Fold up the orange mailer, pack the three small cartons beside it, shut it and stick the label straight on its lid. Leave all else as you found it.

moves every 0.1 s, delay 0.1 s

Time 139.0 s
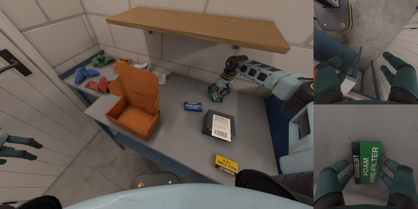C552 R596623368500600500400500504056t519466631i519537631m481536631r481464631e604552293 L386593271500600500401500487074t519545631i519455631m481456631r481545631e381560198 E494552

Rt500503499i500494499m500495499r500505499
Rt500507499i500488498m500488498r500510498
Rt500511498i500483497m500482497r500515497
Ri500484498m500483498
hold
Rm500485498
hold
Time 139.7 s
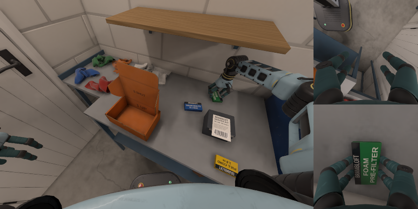C552 R596623368500600500400500504052t519467630i519535631m481534631r481466631e604552293 L386593271500600500401500487074t519545631i519455631m481456631r481545631e381560198 E494552

hold
R500484499
R497471497
R484467490500496500500
R468474480500491500500e510486490
R455483473500486500500
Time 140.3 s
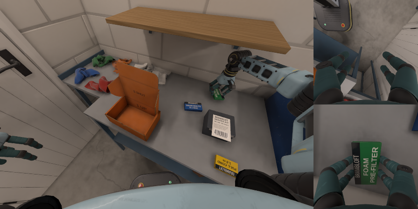C552 R594615367500600500400500503052t519467630i519535631m481534631r481466631e606549291 L386593271500600500401500487074t519545631i519455631m481456631r481545631e381560198 E494552

R448489469500484501500
R445493467499484501500
R444495466499484501500
R444495466499483501500
R444495465499483501500
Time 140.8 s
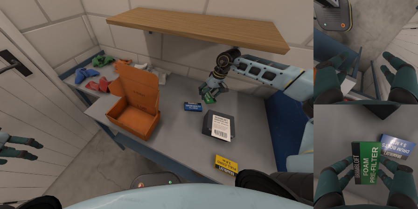C552 R572610354500600501402501480052t519467630i519535631m481534631r481466631e610547287 L386593271500600500401500487074t519545631i519455631m481456631r481545631e381560198 E494552

R447495462499483501500
R450496457499483500500
R455497452499483500500e496495504
R459496449499483501500e495494504
R462492447499483501500
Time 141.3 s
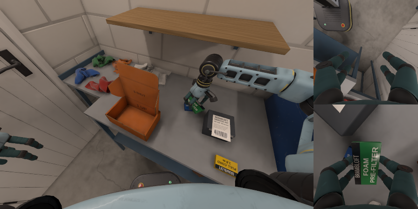C552 R548608336501600501411501455052t519467630i519535631m481534631r481466631e608546289 L386593271500600500401500487074t519545631i519455631m481456631r481545631e381560198 E494552

R463488447499483501500
R463486447499483501500
R463485447499483500500
R463485447499483500500
R463485447498483501500
